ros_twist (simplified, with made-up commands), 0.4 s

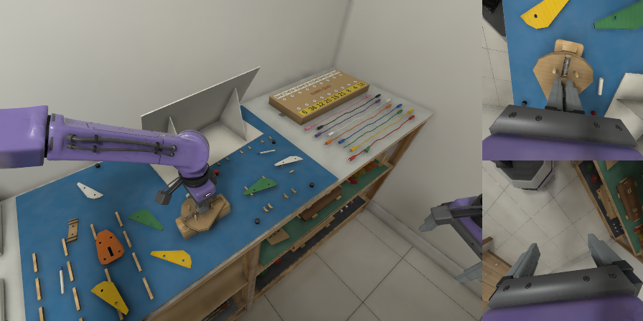R 360 -401 146, 0 0 -100, 97 22 -1, 94. L 474 133 79, 0 0 -100, 76 65 0, 9. Base. Camera 130 5 623, 69 4 -72, 6 -100 0

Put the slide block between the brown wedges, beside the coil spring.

right_twist: {linear: {x: 0.000, y: 0.000, z: 0.000}, angular: {x: 0.00, y: 0.00, z: 0.00}}
right_gripper: {position: 0.094}
left_twist: {linear: {x: 0.002, y: 0.000, z: 0.010}, angular: {x: 0.00, y: 0.00, z: 0.00}}
left_gripper: {position: 0.000}
cmd_vel: {linear: {x: 0.000, y: 0.000}, angular: {z: 0.000}}
